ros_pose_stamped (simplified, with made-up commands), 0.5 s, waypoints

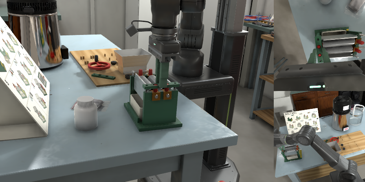R 456 515 970, -1 0 -100, -10 -100 0, 19. Base. Camera 823 1241 1256, -35 -86 -36, -93 37 3
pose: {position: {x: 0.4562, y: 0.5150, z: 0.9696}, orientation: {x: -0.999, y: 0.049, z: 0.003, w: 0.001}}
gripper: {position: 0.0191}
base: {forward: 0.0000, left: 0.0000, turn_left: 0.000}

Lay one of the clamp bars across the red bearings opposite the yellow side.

pose: {position: {x: 0.4558, y: 0.5157, z: 0.9588}, orientation: {x: -0.999, y: 0.049, z: 0.002, w: 0.001}}
gripper: {position: 0.0000}
base: {forward: 0.0001, left: 0.0000, turn_left: 0.000}
